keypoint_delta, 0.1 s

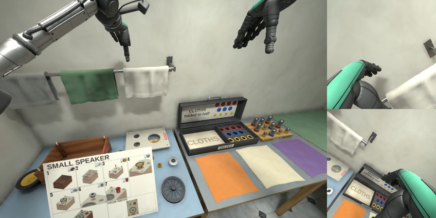R 249 32 386, 0 100 0, -16 0 99, 96, tips 15 -12 123, 21 106 124, 4 106 125, -13 107 122, -28 104 102. L -152 65 569, 1 92 40, 16 39 -91, 96, tips 15 12 123, 21 -106 124, 4 -106 125, -13 -107 122, -28 -104 102. Base. Head -9 32. Camera 694, 0 53 85, 100 0 0

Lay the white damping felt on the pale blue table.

R500500500500500499500500499 L489516513502501507495496503i500500500m500500500 B500500500
